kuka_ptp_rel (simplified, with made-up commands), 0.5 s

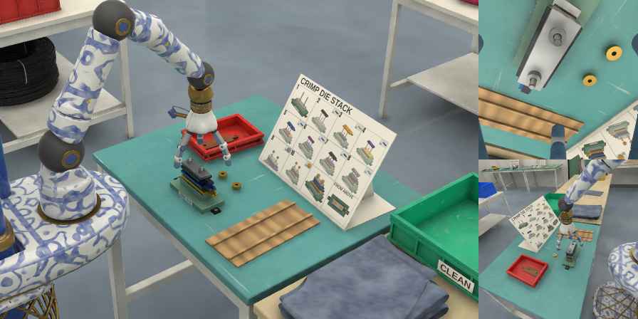R joints 0 24 1 114 -1 43 2, 472 1 136, -1 -1 -100, 100 -2 -1, 142, tips 0 -83 146, 71 41 147, -71 41 147. Torso joints 548. Base. Camera -522 -1468 1279, 51 66 -55, 80 -60 1

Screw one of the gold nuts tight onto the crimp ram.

PTP_REL {A1 3.66, A2 1.81, A3 6.19, A4 -8.48, A5 -3.35, A6 7.09, A7 -22.72}
GRIP(114.3)
SET_thumb({thumb_x 0.0, thumb_y 16.9, thumb_z -0.4})
SET_index({index_x -15.8, index_y -8.8, index_z -0.4})
SET_middle({middle_x 15.8, middle_y -8.8, middle_z -0.6})
